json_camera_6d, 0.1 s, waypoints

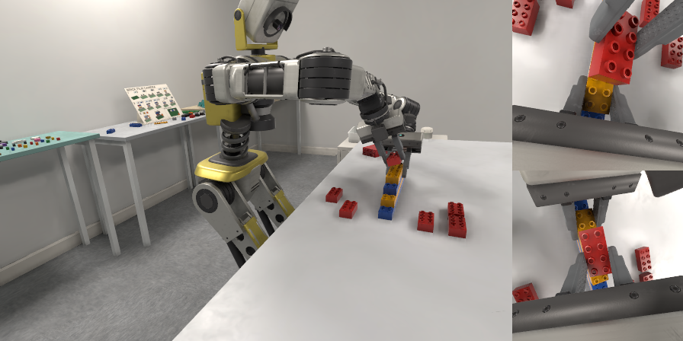R 375 -38 850, 49 81 33, 78 -24 -58, 31. L 406 5 901, -25 93 -25, -86 -10 49, 31. Base. Camera 373, -7 -95 -31
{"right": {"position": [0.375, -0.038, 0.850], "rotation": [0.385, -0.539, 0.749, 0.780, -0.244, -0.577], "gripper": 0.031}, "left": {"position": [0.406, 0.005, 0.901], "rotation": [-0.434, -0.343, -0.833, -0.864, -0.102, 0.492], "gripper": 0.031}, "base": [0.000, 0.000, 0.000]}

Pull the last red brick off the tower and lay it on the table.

{"right": {"position": [0.350, -0.042, 0.865], "rotation": [0.390, -0.533, 0.751, 0.786, -0.232, -0.572], "gripper": 0.021}, "left": {"position": [0.406, 0.005, 0.902], "rotation": [-0.435, -0.343, -0.833, -0.864, -0.101, 0.493], "gripper": 0.000}, "base": [0.000, 0.000, 0.000]}
